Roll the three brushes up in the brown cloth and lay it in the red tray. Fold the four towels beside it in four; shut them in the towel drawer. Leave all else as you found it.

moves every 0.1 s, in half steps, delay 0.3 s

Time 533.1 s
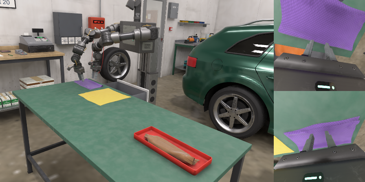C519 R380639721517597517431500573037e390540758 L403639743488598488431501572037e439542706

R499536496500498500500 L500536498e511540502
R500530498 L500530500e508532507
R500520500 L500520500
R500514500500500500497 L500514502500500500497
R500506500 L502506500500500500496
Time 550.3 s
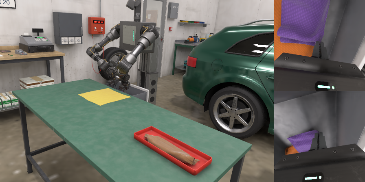C519 R455680782530595509569471566003e388587808 L478680758502593538570472566003e479591673

hold
hold
hold
R502500502500500500517 L502502500500500500517
R503502503 L502502502
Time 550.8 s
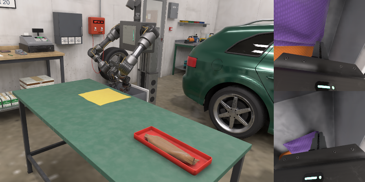C519 R458684785533594512569468565003e390590809 L481684760505591540569467565003e481594675

R505502503502500498500 L505502503502500498500
R505502503503500497500 L503502505503500497500
R505502505503500495500 L506502507503500497500
R508502507505500495500 L508500509503500497500
R513494514505500495500 L515492513505500495500
R518482517505500495504 L518480517505500495504
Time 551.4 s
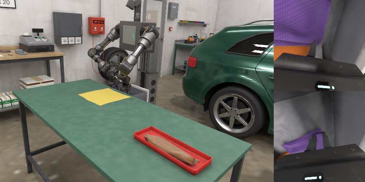C519 R459684785534593513568466565020e391590809 L481684761506591541568466565020e482594675

R513468514 L513466512
R502458502500500500506 L500456502500500500506
R492454491498500502500 L490450492497500503500
R487452488497500505500 L484450485495498503500
R484454485495500505500 L484450483492496502500
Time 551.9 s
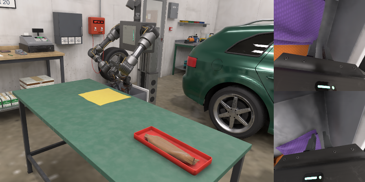C519 R461680788537591516567462564026e390589809 L484680764509589544567462564026e481593674

R484454485495500505500 L483452479490492502500
R482454483495500505500 L485452477488492503500
R482454481495500505500e479468478 L484454475488490501500
R481456479495500505500 L484454473488490501500
R479458480495500507503 L485456468488490501500
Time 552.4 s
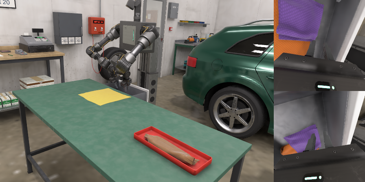C519 R458670785534593513568466565026e386585808 L481669760506591540566466567026e476588672

R479458480493500508500 L487458466488492501500
R479458480493500506500 L487460466488492501503
R477460478495500505500 L486460464488492501500
R475462477495500505500 L486462462490492500500e465448497
R474460475495500505500 L485464460490492500500e468446495
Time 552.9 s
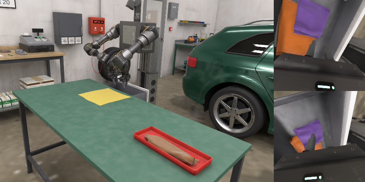C519 R454659781529595509570473566029e381577803 L477658753502595531561474575026e468579671

R474462475495500505500 L485466458490492500500e474450493
R476466476495500505500 L487466458490492500500
R479472478495500505500 L487468458490492500500
R484478483 L490476465492494500500
R490486490498500502500 L493486477494496501500
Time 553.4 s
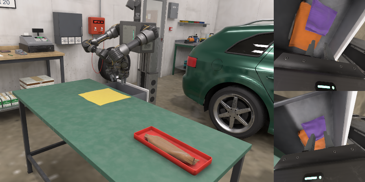C519 R447649775525597504571480567029e377567799 L473648743499598522555482582029e460565669

R495494495 L496494489
hold
hold
hold
B500500504
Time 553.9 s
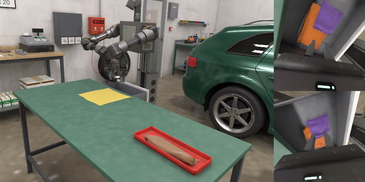C519 R444645771522597501572483568029e376564797 L471644737498599517552487585029e458560668

B500500517
R500500500 B500500535
B500500552
L503500497 B500500562
L503500497 B500500566
B500500565
